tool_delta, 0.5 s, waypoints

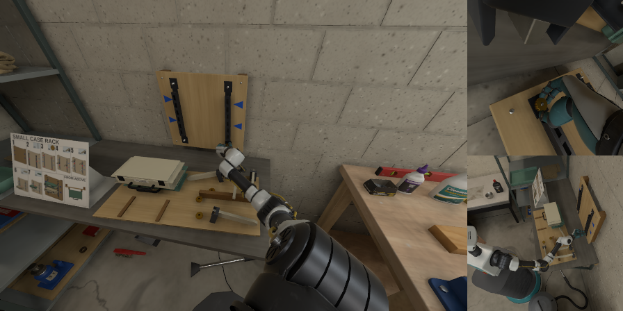R -28 509 780, 18 0 98, -82 56 14, 21, tips 9 28 124, 25 67 125, 5 63 124, -10 43 56, -22 42 51. Base. Head -51 36. Camera 632, 1 60 80, 100 -2 0

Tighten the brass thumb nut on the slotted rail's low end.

R502500496500500500521t505490501i498508500m501511501r500498505l501498505 B500500500 E500500
